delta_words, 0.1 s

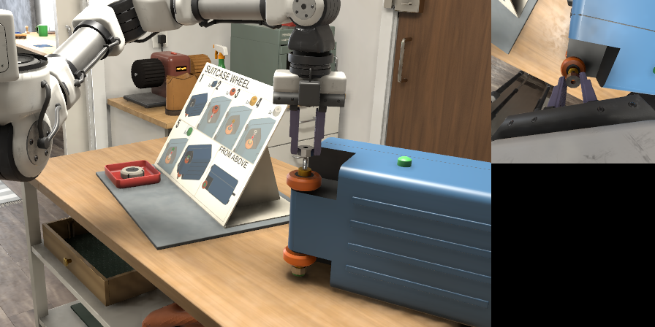R 105 282 923, 0 100 0, 100 0 -9, 26. Camera 519, 1 32 95, 100 -2 0

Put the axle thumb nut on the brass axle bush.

R down 3 away 1 close 26
